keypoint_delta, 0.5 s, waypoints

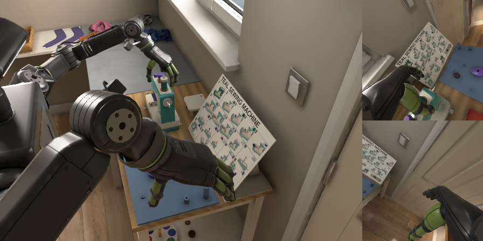R 7 419 314, 0 100 0, 96 0 29, 96, tips 15 -12 123, 21 106 124, 4 106 125, -13 107 122, -28 104 102. L -87 652 1019, -3 100 -6, -96 -1 27, 79, tips 15 1 124, 23 -92 125, 6 -94 125, -10 -41 66, -21 -39 59. Base. Camera 930, -1 64 77, 100 1 0

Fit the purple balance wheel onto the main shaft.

R500500500 L497626361490492472472493450t500497500i500501500m500502500r500501500l500500501 B500500500
